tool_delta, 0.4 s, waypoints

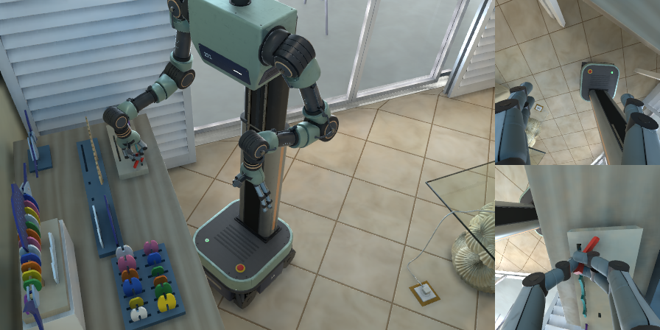R -414 1299 1302, 19 97 14, -92 22 -31, 0, tips 0 -6 143, 12 2 142, -12 6 143. L 44 1155 982, 0 100 0, -73 0 68, 126, tips 0 75 145, 12 -74 147, -12 -74 147. Base. Camera 1375, 2 72 70, 100 -3 0

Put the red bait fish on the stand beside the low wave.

R505500502498490503500t500515492i500498499m500488495 L500500500 B500500500
